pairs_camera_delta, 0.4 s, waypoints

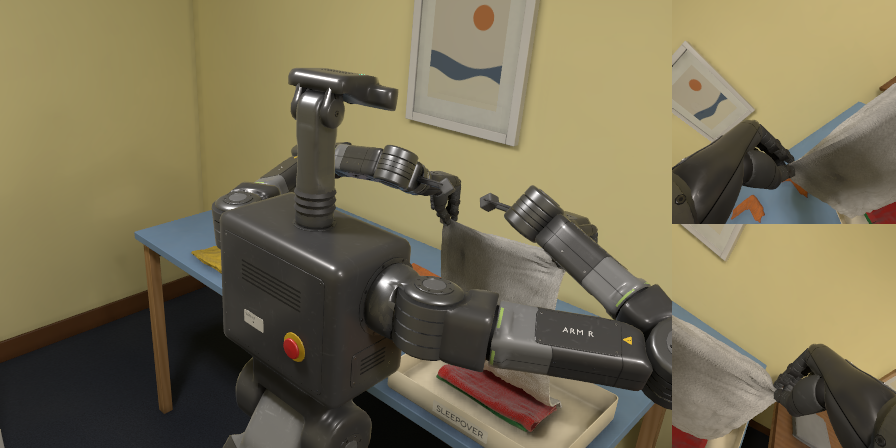R 424 66 1191, 25 75 61, 68 -58 44, 0, tips 15 39 124, 21 50 126, 4 48 124, -12 47 121, -28 49 109. L 242 -16 1364, 24 76 61, -68 58 -45, 0, tips 15 -38 126, 22 -53 126, 4 -52 126, -13 -47 122, -28 -49 109. Base. Camera 1721, 3 -92 -40

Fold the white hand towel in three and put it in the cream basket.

R: position x=-2 y=+8 z=+1 rotation rx=-0.7 ry=-0.4 rz=+0.8 thumb thumb_x=+4 thumb_y=+30 thumb_z=-15 index index_x=-2 index_y=-18 index_z=-8 middle middle_x=+0 middle_y=-7 middle_z=-3 ring ring_x=+0 ring_y=+0 ring_z=+0 little little_x=+0 little_y=+0 little_z=+0 | L: position x=-3 y=+8 z=+1 rotation rx=-0.5 ry=-0.2 rz=+0.5 thumb thumb_x=+3 thumb_y=-35 thumb_z=-17 index index_x=-2 index_y=+22 index_z=-9 middle middle_x=+1 middle_y=+9 middle_z=-4 ring ring_x=+0 ring_y=+0 ring_z=+0 little little_x=+0 little_y=+0 little_z=+0 | base forward=+0 left=+0 turn_left=+0.0
